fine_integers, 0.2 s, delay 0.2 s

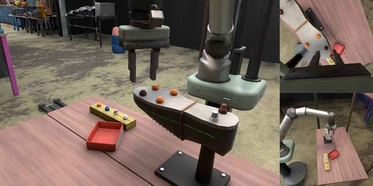R 648 48 253, 0 0 -100, 86 -52 0, 43. Base. Camera 1050 372 430, -71 -59 -40, -64 77 2
64757,4797,25305,27342,15443,-35,4268,0,0,0

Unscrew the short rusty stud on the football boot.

64747,4845,24857,27342,15444,-33,2685,0,23,0
